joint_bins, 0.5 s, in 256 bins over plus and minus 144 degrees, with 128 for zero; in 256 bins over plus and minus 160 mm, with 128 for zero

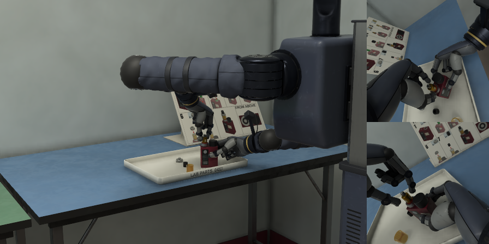R joints 31 32 -74 115 -29 -63 152, 510 -3 51, 54 73 -42, 80 -60 0, 23, tips 15 27 124, 24 65 126, 7 66 125, -10 43 56, -22 42 51. L joints 91 32 -103 97 99 -42 -15, 523 18 113, 0 1 -100, -27 96 1, 12, tips 15 -27 124, 15 -66 126, 6 -43 74, -10 -40 66, -22 -40 59. Torso joints 633. Base. Camera -810 1141 532, 77 -60 -21, -62 -79 -2

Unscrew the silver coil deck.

128 128 128 129 129 127 128 21 128 128 128 128 128 128 128 128 128 128 128 128 128 128 128 120 117 142 105 143 94 74 33 128 128 128 128 128 128 128 128 128 128 128 128 128 128 128 124 128 128 128
